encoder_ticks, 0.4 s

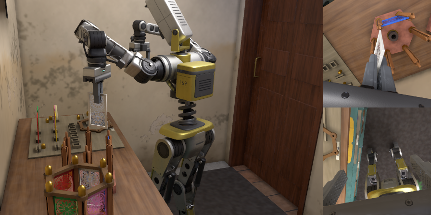R joints 113 13 -80 99 114 -101 89, 341 9 331, 0 0 -100, 0 -100 0, 110. L joints 140 43 46 103 56 87 49, -87 556 317, 0 0 -100, -45 89 0, 3. Torso joints 468. Base. Camera -1016 1147 633, 68 -67 -30, -69 -72 3
3330,2201,1135,3170,3351,902,3064,110,3636,2532,2577,3219,2682,3035,2601,3,468,0,0,2048

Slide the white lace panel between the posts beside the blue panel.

3330,2201,1135,3170,3351,902,3065,110,3622,2544,2625,3253,2708,2988,2590,4,468,0,0,2048
